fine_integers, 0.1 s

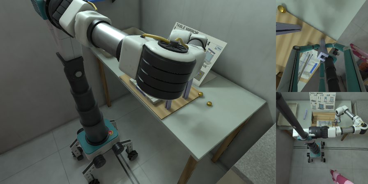R 336 -399 959, 0 0 -100, -100 6 0, 24, tips 0 -16 200, 17 10 199, -17 10 200. Base. Camera -144 -768 1530, 43 58 -69, 79 -61 -2
33617,-39935,95909,21539,-22832,-61,2441,0,-1611,19956,1729,989,19950,-1729,959,19953,0,0,0

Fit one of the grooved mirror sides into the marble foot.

33626,-39956,96080,21541,-22831,-58,717,0,-1011,19756,329,189,19550,-329,159,19553,3,1,3
